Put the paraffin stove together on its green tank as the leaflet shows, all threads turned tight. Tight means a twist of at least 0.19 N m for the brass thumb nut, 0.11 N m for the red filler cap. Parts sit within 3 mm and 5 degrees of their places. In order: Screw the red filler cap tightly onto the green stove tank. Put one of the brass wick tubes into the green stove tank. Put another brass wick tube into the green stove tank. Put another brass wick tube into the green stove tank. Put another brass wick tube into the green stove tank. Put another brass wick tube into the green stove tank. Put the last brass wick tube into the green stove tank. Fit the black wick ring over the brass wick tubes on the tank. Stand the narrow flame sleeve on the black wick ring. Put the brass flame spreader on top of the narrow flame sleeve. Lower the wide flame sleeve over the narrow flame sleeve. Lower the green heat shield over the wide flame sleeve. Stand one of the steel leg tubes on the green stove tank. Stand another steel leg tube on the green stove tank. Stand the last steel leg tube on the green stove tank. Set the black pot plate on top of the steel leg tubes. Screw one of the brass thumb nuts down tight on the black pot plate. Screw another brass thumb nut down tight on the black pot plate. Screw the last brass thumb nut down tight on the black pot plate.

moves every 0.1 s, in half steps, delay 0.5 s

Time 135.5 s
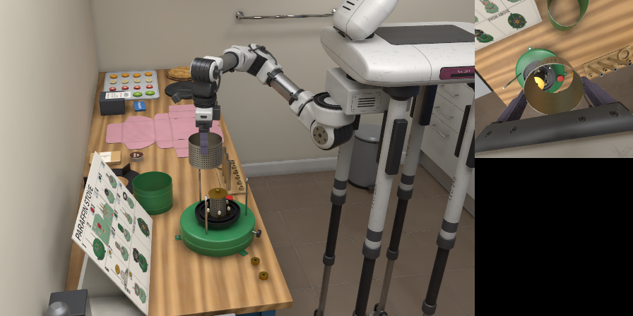C529 R480683586499600500499500600101e513641668

R500590500
R500578500
R500558500
R500534500
hold
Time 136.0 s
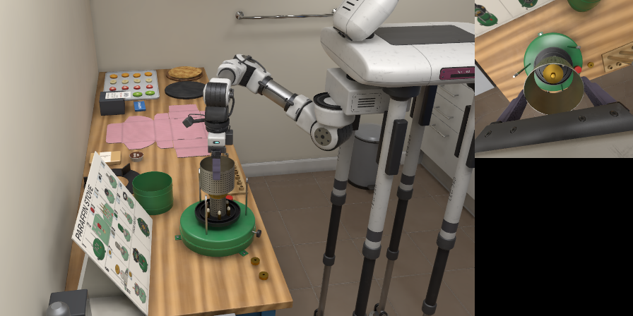C529 R488698572499600500499500600101e503651662

hold
hold
R500508502
R500516502
R502522500
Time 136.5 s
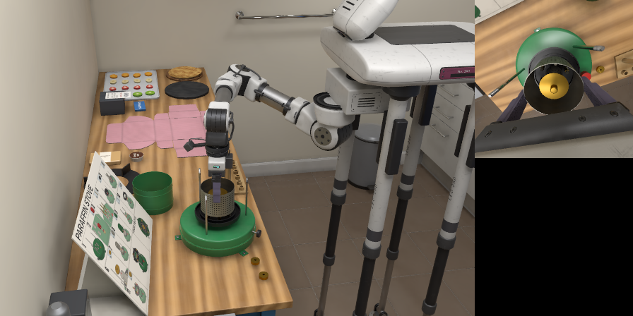C529 R488713572499600499499501600101e501657663

R502518500
R500510500
hold
R500500500
hold
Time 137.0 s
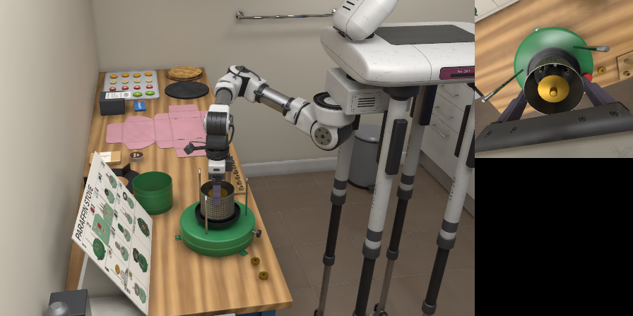C529 R487715573499600499499501600101e501658663

hold
R500502500500500500510
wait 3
R500500500
hold
R500488500
